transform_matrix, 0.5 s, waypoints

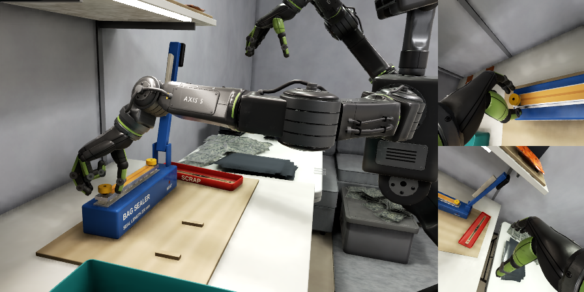R 423 69 405, 0 0 -100, 100 0 0, 96, tips 15 -12 123, 21 106 124, 4 106 125, -13 107 122, -28 104 102. L 566 574 115, 3 -2 -100, -83 -56 -2, 44, tips 16 -15 125, 23 -75 126, 6 -74 125, -10 -40 60, -21 -39 54. Base. Camera 39 1050 385, 46 -85 -25, -87 -48 4
right matrix: 0.000 1.000 0.001 0.423 1.000 0.000 -0.002 0.069 -0.002 0.001 -1.000 0.405; gripper: 0.096; thumb: 0.015 -0.012 0.123; index: 0.021 0.106 0.124; middle: 0.004 0.106 0.125; ring: -0.013 0.107 0.122; little: -0.028 0.104 0.102
left matrix: 0.564 -0.825 0.030 0.566 -0.825 -0.565 -0.017 0.574 0.031 -0.015 -0.999 0.115; gripper: 0.044; thumb: 0.016 -0.015 0.125; index: 0.023 -0.075 0.126; middle: 0.006 -0.074 0.125; ring: -0.010 -0.040 0.060; little: -0.021 -0.039 0.054
base: 0.000 0.000 0.000

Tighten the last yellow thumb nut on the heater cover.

right matrix: 0.000 1.000 0.001 0.423 1.000 0.000 -0.003 0.069 -0.003 0.001 -1.000 0.405
left matrix: 0.564 -0.826 0.009 0.571 -0.826 -0.564 0.000 0.578 0.005 -0.007 -1.000 0.114; gripper: 0.041; thumb: 0.015 -0.019 0.125; middle: 0.006 -0.075 0.125; ring: -0.010 -0.040 0.065; little: -0.021 -0.039 0.058
